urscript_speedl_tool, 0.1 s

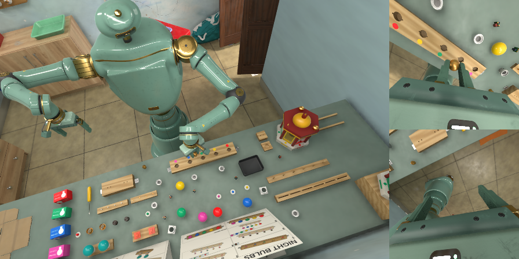R -634 733 455, 0 100 1, -99 1 -11, 110. L -105 918 399, 0 100 -1, -78 0 -62, 22. Base. Camera 1042, -10 86 50, 99 11 0

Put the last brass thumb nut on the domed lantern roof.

speedl(in_tool([0.000, 0.000, 0.000, 0.00, 0.00, 0.00]), a=5) # right
rq_move(0) # right
speedl(in_tool([0.116, -0.205, -0.060, -0.03, 0.00, -0.71]), a=5) # left
rq_move(254) # left
set_base([0.000, 0.000, 0.00])
